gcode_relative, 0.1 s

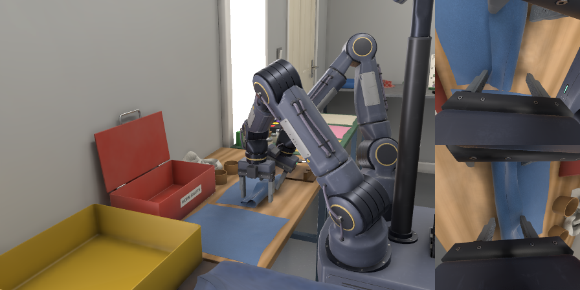R 398 -130 38, 37 0 -93, 93 0 37, 54. L 403 -16 28, 0 0 -100, -100 0 0, 84. Camera -61 1112 560, 45 -85 -28, -89 -46 -4

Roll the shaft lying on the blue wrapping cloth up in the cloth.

T1 G91 G1 X0.7 Y0.0 Z-2.8
T2 G91 G1 X0.0 Y0.3 Z-2.7
